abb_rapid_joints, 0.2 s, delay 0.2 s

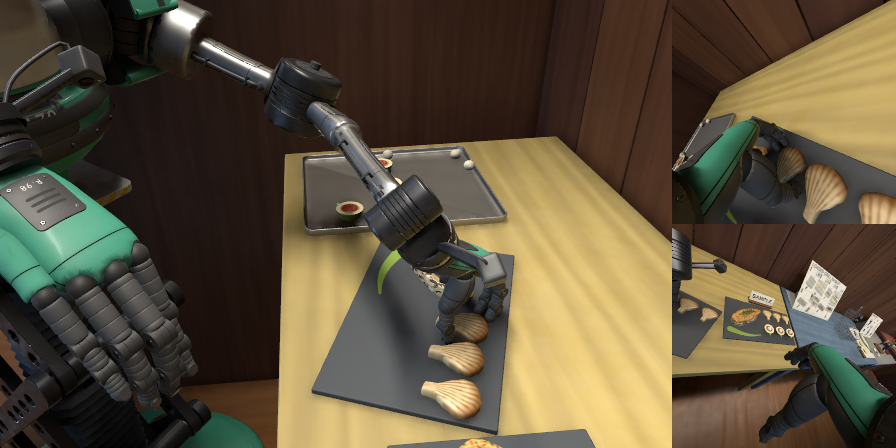R joints 84 63 -65 128 62 -87 61, 466 -183 226, 0 0 -100, 100 0 0, 96, tips 15 -12 123, 21 106 124, 4 106 125, -13 107 122, -28 104 102. L joints 70 20 -71 66 29 -102 109, 612 188 22, 0 1 -100, -35 -94 0, 55, tips 15 -11 124, 24 -81 125, 6 -81 125, -10 -40 61, -22 -41 54. Torso joints 257. Base. Camera 773 -359 504, -47 72 -51, 85 52 -4
T_ROB_R: MoveAbsJ [84.3,63.3,-65.0,128.0,61.8,-87.0,60.8], vmax, fine, tool0;
T_ROB_R: g_MoveTo 96.0;
T_ROB_R: Set_thumb [15.0,-12.0,123.1];
T_ROB_R: Set_index [21.1,105.6,124.2];
T_ROB_R: Set_middle [4.0,106.3,125.3];
T_ROB_R: Set_ring [-12.5,106.7,121.6];
T_ROB_R: Set_little [-28.1,104.3,102.2];
T_ROB_L: MoveAbsJ [70.4,19.9,-71.2,65.7,29.3,-101.5,108.5], vmax, fine, tool0;
T_ROB_L: g_MoveTo 54.8;
T_ROB_L: Set_thumb [14.9,-11.3,124.0];
T_ROB_L: Set_index [24.0,-81.2,125.2];
T_ROB_L: Set_middle [6.1,-81.0,124.9];
T_ROB_L: Set_ring [-9.8,-40.0,60.7];
T_ROB_L: Set_little [-21.9,-40.7,54.2];
Set_torso [257.4];
Set_base [0.0,0.0,0.0];

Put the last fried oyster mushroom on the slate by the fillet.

T_ROB_R: MoveAbsJ [84.4,63.2,-65.0,128.1,61.8,-87.1,60.8], vmax, fine, tool0;
T_ROB_L: MoveAbsJ [72.2,23.9,-69.2,73.2,30.5,-106.0,106.0], vmax, fine, tool0;
T_ROB_L: g_MoveTo 55.5;
T_ROB_L: Set_thumb [15.1,-10.9,124.5];
T_ROB_L: Set_index [24.0,-82.0,125.1];
T_ROB_L: Set_middle [6.0,-82.1,124.9];
T_ROB_L: Set_ring [-9.8,-40.1,63.9];
T_ROB_L: Set_little [-21.3,-39.2,59.3];
